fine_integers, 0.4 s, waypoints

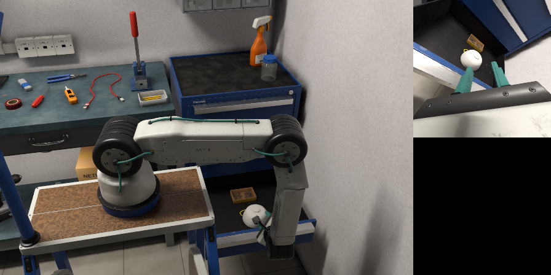R 338 -510 189, 91 -11 -39, 26 -58 77, 42. Camera -590 -104 1258, 81 -16 -57, -20 -98 -1
33787,-51028,18931,20094,9442,12478,4192

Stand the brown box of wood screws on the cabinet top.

44827,-50012,16816,24755,6732,11667,4192
